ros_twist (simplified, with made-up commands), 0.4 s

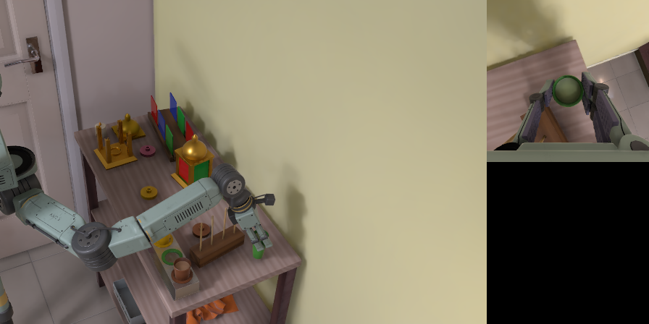R 789 -404 90, 42 -15 -90, -35 -94 0, 44. Base. Camera 117 -1295 1288, 42 64 -64, 87 -49 8

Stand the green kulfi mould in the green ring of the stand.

twist: {linear: {x: -0.131, y: -0.020, z: 0.126}, angular: {x: 0.00, y: 0.00, z: -0.35}}
gripper: {position: 0.040}
cmd_vel: {linear: {x: 0.000, y: 0.000}, angular: {z: 0.000}}
